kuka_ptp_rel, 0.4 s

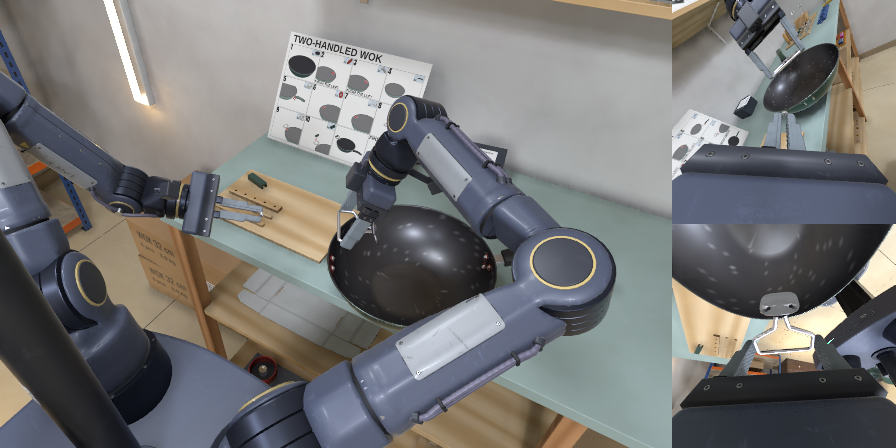R joints 28 55 75 89 -42 85 -67, 444 -57 192, -22 37 -90, -86 -50 1, 84. L joints 43 18 25 139 90 46 -30, 392 110 177, 53 -80 -27, -69 -23 -69, 7. Torso joints 529. Base. Camera -97 -351 746, 64 38 -67, 51 -86 0

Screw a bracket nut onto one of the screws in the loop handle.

R: PTP_REL {A1 -0.03, A2 -0.06, A3 0.04, A4 -0.07, A5 0.07, A6 0.09, A7 0.01}
R: GRIP(78.4)
L: PTP_REL {A1 1.40, A2 9.01, A3 3.43, A4 3.00, A5 8.31, A6 4.21, A7 8.99}
L: GRIP(4.9)
SET_torso({t1 -0.8})
